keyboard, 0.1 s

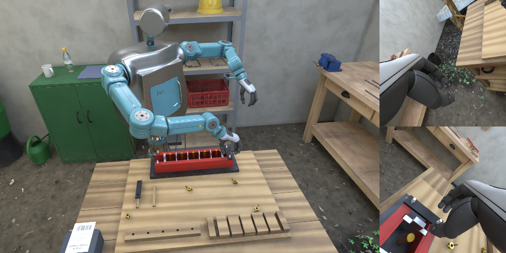R 168 748 891, 0 100 5, 99 0 11, 38, tips 15 20 124, 21 73 126, 5 73 125. L 302 659 1202, 0 100 0, -74 0 67, 23, tips 15 -28 124, 22 -66 125, 5 -66 125. Base. Camera 1716, -2 56 83, 100 3 0

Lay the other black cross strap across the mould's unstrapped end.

R> a18 r5 s8
